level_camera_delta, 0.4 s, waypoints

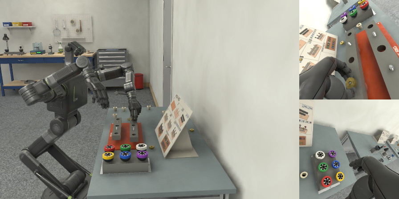R -256 384 1346, 0 100 0, 72 0 -70, 96, tips 15 -12 123, 21 106 124, 4 106 125, -13 107 122, -28 104 102. L -117 614 1766, 0 100 1, -38 -1 92, 21, tips 14 -28 124, 23 -64 125, 6 -65 125, -10 -43 56, -22 -42 51. Base. Camera 706, 0 26 97, 100 1 0

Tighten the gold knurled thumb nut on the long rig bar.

R500501500500500500500 L500499498500567500485t502472489i498514495m500514495r500500500l500500500 B500500500
